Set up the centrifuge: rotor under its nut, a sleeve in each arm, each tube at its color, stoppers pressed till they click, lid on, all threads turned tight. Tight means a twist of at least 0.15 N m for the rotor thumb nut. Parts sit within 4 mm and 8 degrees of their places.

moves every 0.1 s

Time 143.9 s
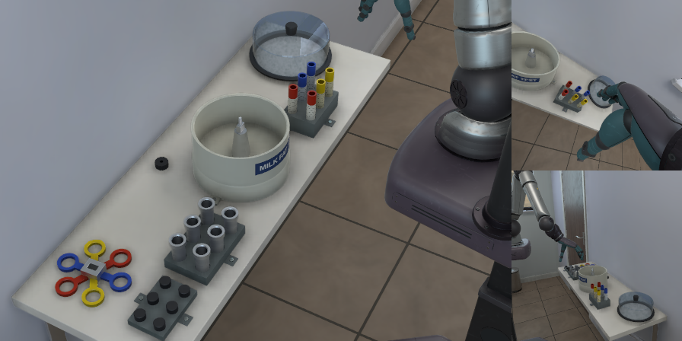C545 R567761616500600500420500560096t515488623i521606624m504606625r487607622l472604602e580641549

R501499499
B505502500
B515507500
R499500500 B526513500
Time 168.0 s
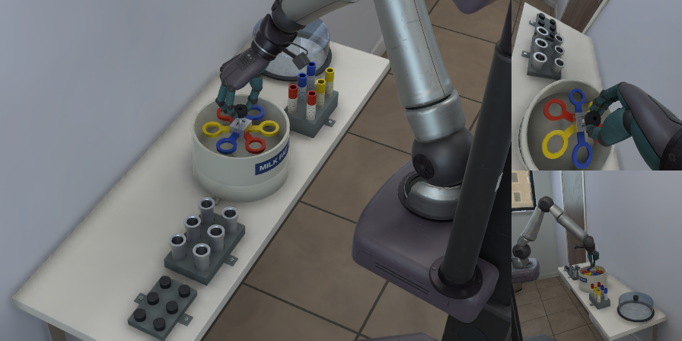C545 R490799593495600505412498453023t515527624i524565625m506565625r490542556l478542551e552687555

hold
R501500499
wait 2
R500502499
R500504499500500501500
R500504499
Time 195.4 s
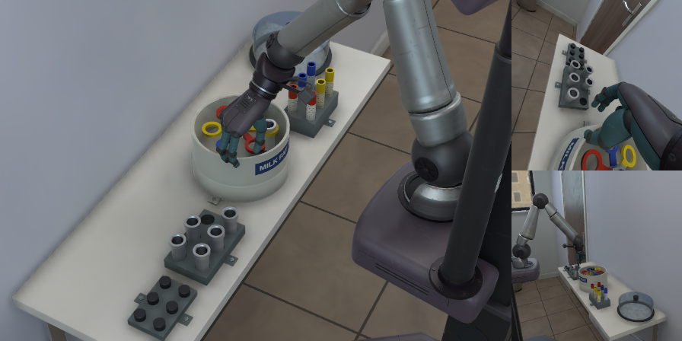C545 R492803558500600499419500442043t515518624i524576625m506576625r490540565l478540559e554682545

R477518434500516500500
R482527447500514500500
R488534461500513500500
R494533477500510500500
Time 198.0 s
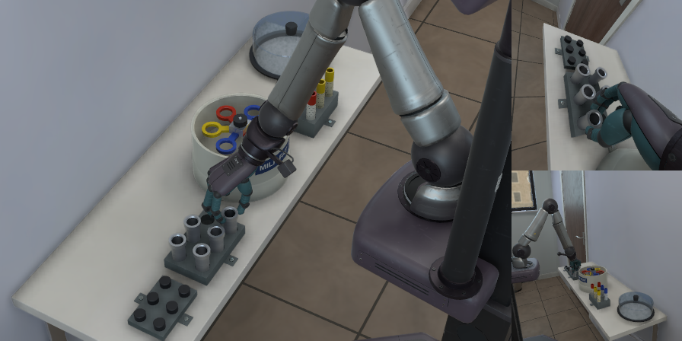C545 R485824540500600499409500459028t515525624i524567625m506568625r490540564l479540558e541691551

R501492500m500491497r500500497l500500498
R501482500i499492498r500500497l500500498
R501465501501501500500r500500497l500500498
R502449502501502500500r500500497l500501498
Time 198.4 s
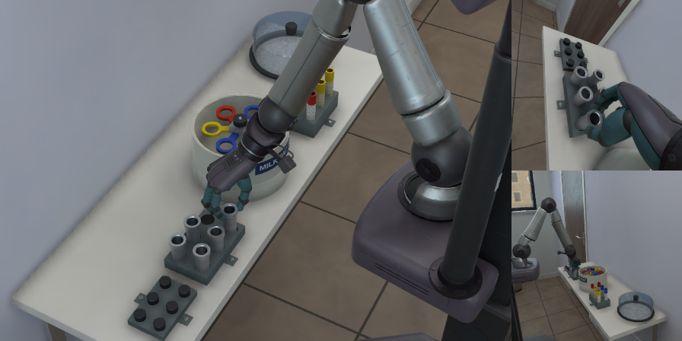C545 R485820540500600500409500459027t515525624i524567625m506568625r490540561l479540555e544688549

R503438505500503500500
R504433510500504500500r500501497l500501498
R505434520500505500500
R507439531500505500500
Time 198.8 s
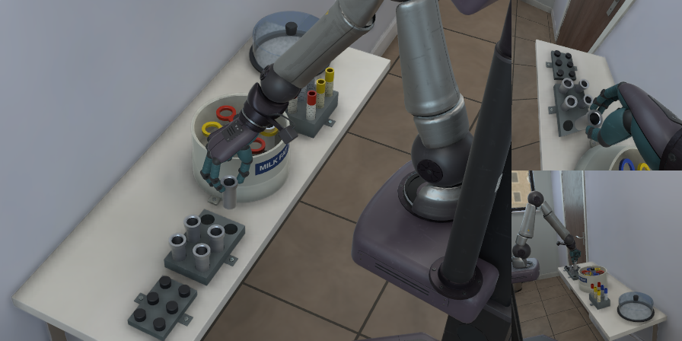C545 R485800543499600500407500462027t515525624i524567625m506568625r490541558l478541553e558678535

R510452545500506499500r499501499l500501498
R512465556499505499500
R513478565499505499500
R514485570500505500500r500502499
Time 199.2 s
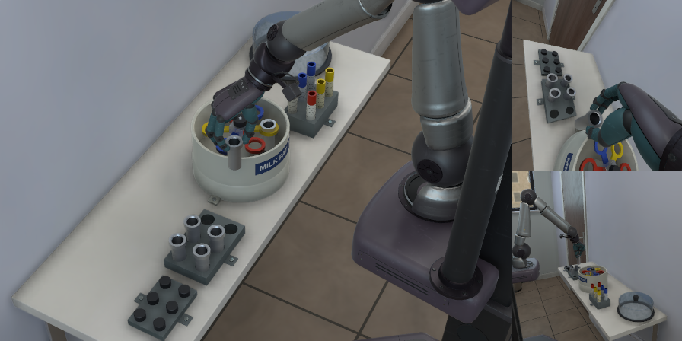C545 R488787558500600500405500468027t515525624i524567625m506568625r490542557l478542551e565676531

R514489571500505500500
R514490571500505500500
R514490570500505500500
R514491570500505500500
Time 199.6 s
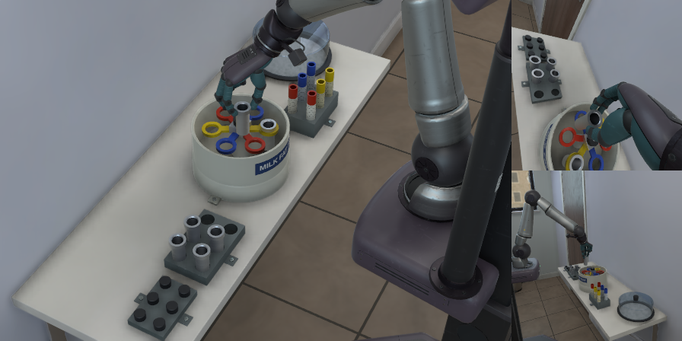C545 R492784580500600499404500473027t515525624i524567625m506568625r490543556l478542551e561678538

R515497569501505500500e490512532
R514505565501505500500
R512517553501505500500
R508526538500504500500
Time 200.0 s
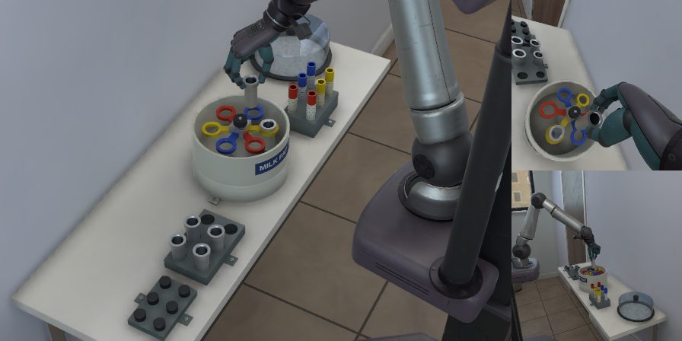C545 R496785601500600500402500478027t515525624i524567625m506568625r490543556l478542551e558682548

R505528521500503500500
R503523510
R502514503
hold
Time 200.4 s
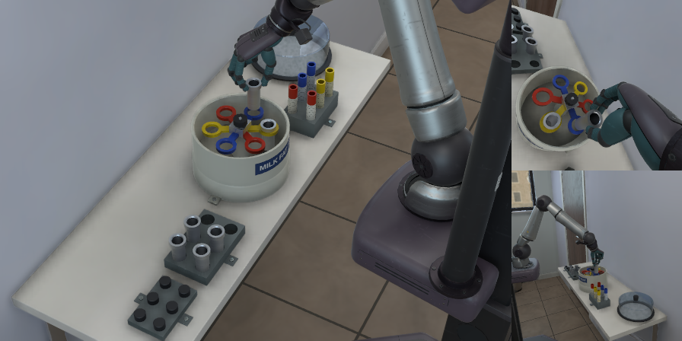C545 R497792606500600500402500481027t515525624i524567625m506568625r490543556l478542551e555686554

hold
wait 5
R500499499
Rt502517495
hold
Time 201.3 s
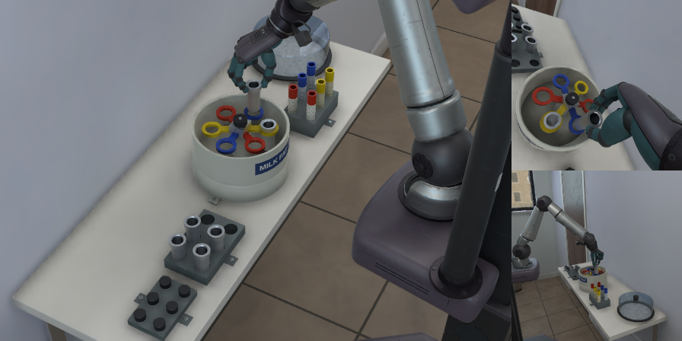C545 R497793606500600500402500481027t515525624i524567625m506568625r490543556l478542551e555686555

hold
R500501499
R500503499
R500507499501500500500
R501510499
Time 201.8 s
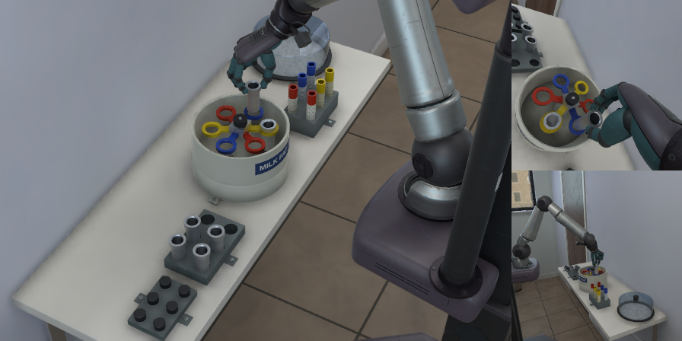C545 R497794606500600500402500481027t515526624i524567625m506568625r490543556l478542551e555686555

R501515499
R501520499
R501529500
R501536500
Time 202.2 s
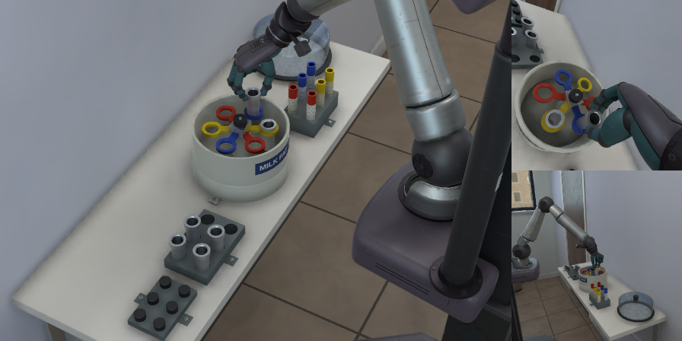C545 R497800606500600501402501481027t515526624i524567625m506568625r490543556l478542551e553688558

R501533500
R502526499
R502515499
hold
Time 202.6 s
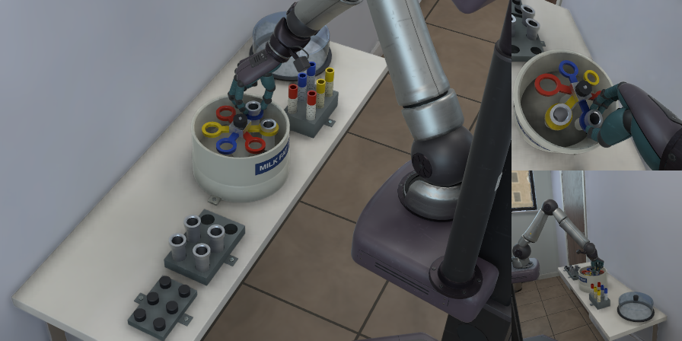C545 R497809606500600501402500481027t515526624i524567625m506568625r490543556l478542551e551692562

hold
hold
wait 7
R501500499t501512497i499495499m500494498
R501498499t500503500i500498500m500498500
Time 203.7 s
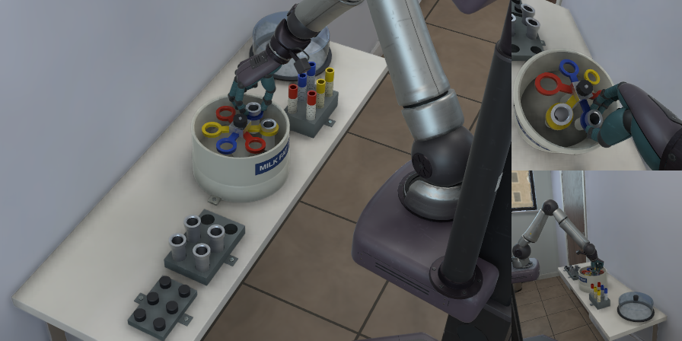C545 R497809606500600501402500481027t515525624i524567625m506568625r490543556l478542551e551692563

R501491499t500499500i500501500m500501500e505496497
R500481498t500497500i500504500m500503500
R498466493500499500500t500496500i500506500m500506500
R494456485500497500500t500494500i500507500m500506500r500499502l500499501
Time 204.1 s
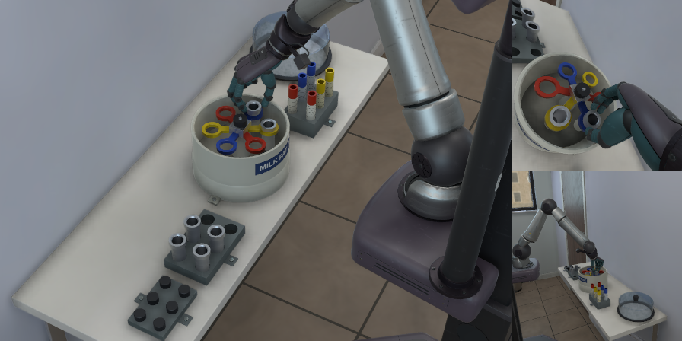C545 R497805606500600501402500481035t515522624i524571625m506571625r490543556l478542551e552690560

R487461468500496500500t500496500r500498506l501498505
R480475452500495500500r500499504l500498504
R475492440499495500500r500499506l501499506
R473504434499495500500r500499505
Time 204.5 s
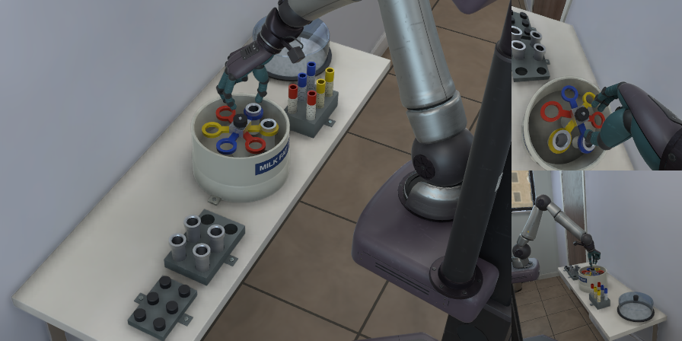C545 R491796594500600501403500476043t515518624i524575625m506576625r490541561l478540556e554684550

R472511432499495500500l501499504
R472513431500495500500l500500502e494497485
R472514431500494500500r500500501l500500501
R472514431500494500500
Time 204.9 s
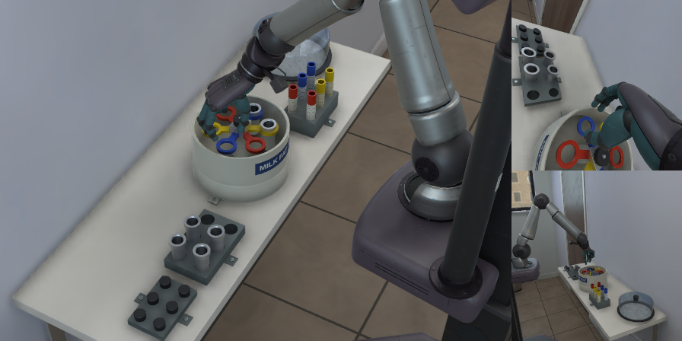C545 R482799573500600500404501471043t515518624i524576625m506576625r490540565l479539559e552683545

R472515431500494501500
R472515431500495501500
R472517432500495501500
R474519435500495500500
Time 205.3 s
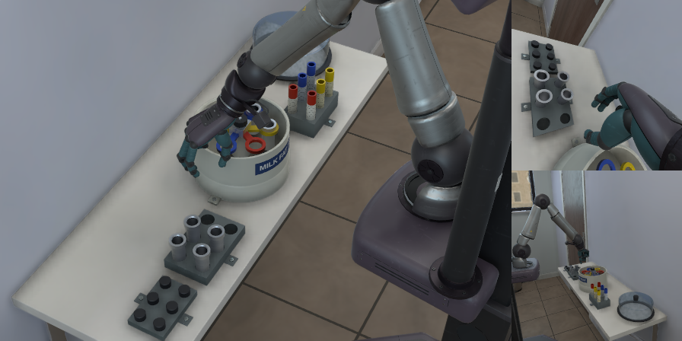C545 R473804551500600500406500465043t515518624i524576625m506576625r490540566l479539560e547684541

R478525444500495500500e475514504
R483530456499496500500
R490528472499497500500
R495523486499498501500
